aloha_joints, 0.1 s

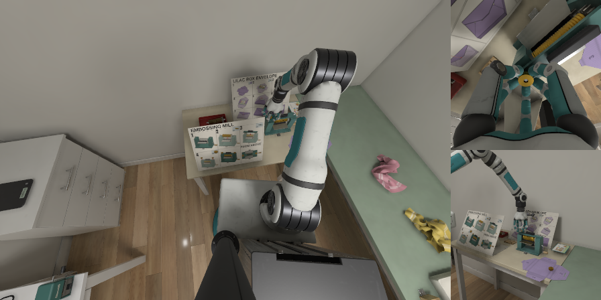R joints 6 47 92 0 42 166, 640 -60 148, 0 0 -100, -99 -14 0, 26, tips 0 -21 146, 19 -6 146, 11 17 146, -12 17 146, -19 -6 146. Torso joints 816. Base. Camera 5 190 921, 44 3 -90, 6 -100 0
[0.105, 0.815, 1.599, -0.001, 0.727, 2.897, 0.16, 0.000, -0.021, 0.146, 0.019, -0.006, 0.146, 0.011, 0.017, 0.146, -0.012, 0.017, 0.146, -0.019, -0.006, 0.146, 0.816, 0.000, 0.000, 0.000]

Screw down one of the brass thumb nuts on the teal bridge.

[0.105, 0.814, 1.599, -0.002, 0.727, 2.532, 0.18, 0.000, -0.024, 0.146, 0.022, -0.007, 0.146, 0.012, 0.019, 0.146, -0.013, 0.018, 0.146, -0.021, -0.007, 0.146, 0.816, 0.000, 0.000, 0.000]
